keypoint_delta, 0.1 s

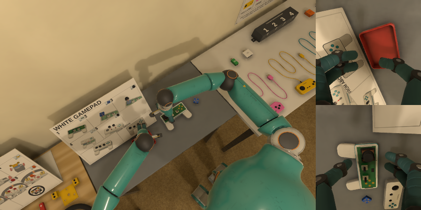R -41 929 328, -4 100 5, -55 -6 83, 62, tips 0 -40 145, 12 39 147, -12 39 146. L -156 926 211, -18 93 31, 14 33 -93, 35, tips 0 27 129, 12 -25 130, -12 -25 131. Base. Camera 995, -8 92 38, 100 9 0

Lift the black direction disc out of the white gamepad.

R500501500498500503503501496t500504500i500496500m500496500 L500500500499499504501502496t500499500i500500500m500500500 B500500500
